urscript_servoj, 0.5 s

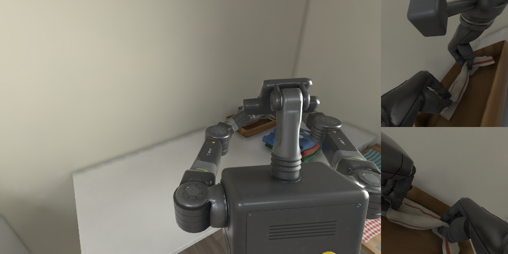R joints 104 19 -90 25 102 -32 -15, 867 -244 48, 33 8 -94, 91 23 34, 0, tips 16 36 125, 22 51 126, 3 50 125, -13 47 121, -28 49 109. L joints 103 -16 -94 26 45 -34 55, 812 -131 49, 44 -11 -89, -87 22 -45, 0, tips 16 -38 125, 23 -50 126, 8 -50 126, -12 -47 122, -27 -48 109. Torso joints 116. Base. Camera -280 227 675, 86 -2 -51, -5 -100 -5
servoj([1.8230, 0.3274, -1.5709, 0.4341, 1.7841, -0.5664, -0.2594]) # right
rq_move(255) # right
set_thumb([0.016, 0.036, 0.125]) # right
set_index([0.022, 0.051, 0.126]) # right
set_middle([0.003, 0.050, 0.125]) # right
set_ring([-0.013, 0.047, 0.121]) # right
set_little([-0.028, 0.049, 0.109]) # right
servoj([1.8008, -0.2766, -1.6481, 0.4499, 0.7801, -0.6000, 0.9584]) # left
rq_move(255) # left
set_thumb([0.016, -0.038, 0.125]) # left
set_index([0.023, -0.050, 0.126]) # left
set_middle([0.008, -0.050, 0.126]) # left
set_ring([-0.012, -0.047, 0.122]) # left
set_little([-0.027, -0.048, 0.109]) # left
set_torso([0.116])
set_base([0.000, 0.000, 0.0000])

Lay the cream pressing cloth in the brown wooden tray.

servoj([1.8174, 0.3152, -1.5704, 0.4017, 1.7825, -0.6245, -0.2721]) # right
set_thumb([0.020, 0.074, 0.105]) # right
set_index([0.018, 0.029, 0.115]) # right
set_middle([0.005, 0.039, 0.120]) # right
set_little([-0.028, 0.050, 0.109]) # right
servoj([1.7874, -0.3158, -1.6155, 0.3861, 0.8530, -0.6276, 0.8501]) # left
set_thumb([0.020, -0.077, 0.105]) # left
set_index([0.018, -0.028, 0.114]) # left
set_middle([0.005, -0.038, 0.120]) # left
set_ring([-0.012, -0.048, 0.122]) # left
set_little([-0.027, -0.049, 0.109]) # left
set_base([0.000, 0.000, -0.0001])
